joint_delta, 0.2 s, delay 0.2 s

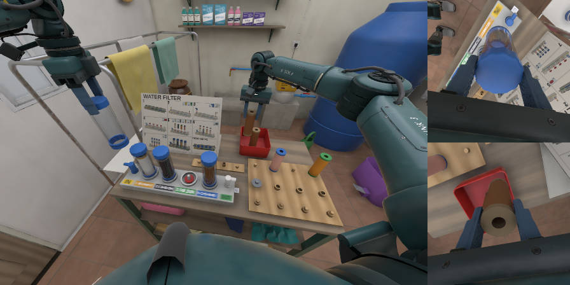R joints 97 35 -96 58 -84 91 -128, 599 -296 237, 1 1 -100, 49 87 1, 40. L joints 116 33 -100 70 -71 101 128, 541 217 378, 0 0 -100, 100 1 0, 57. Torso joints 470. Base. Head -13 42. Camera 111 -19 565, 72 -16 -67, -22 -98 0

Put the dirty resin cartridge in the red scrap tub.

R499495500459496502464490 L500500500500500501500490
